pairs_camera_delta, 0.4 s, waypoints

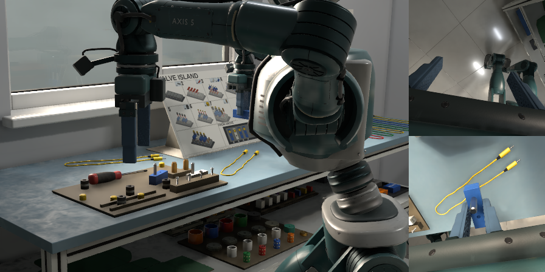R 125 -80 1890, -2 98 20, 69 -13 71, 21. L -110 17 960, -1 98 21, 8 -20 98, 110. Base. Camera 475, 1 -98 -21

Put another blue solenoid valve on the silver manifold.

R: position x=+117 y=-18 z=+95 rotation rx=+0.4 ry=+0.1 rz=+0.0 grip=-21 | L: position x=+0 y=+0 z=+0 | base forward=+0 left=+0 turn_left=+0.0
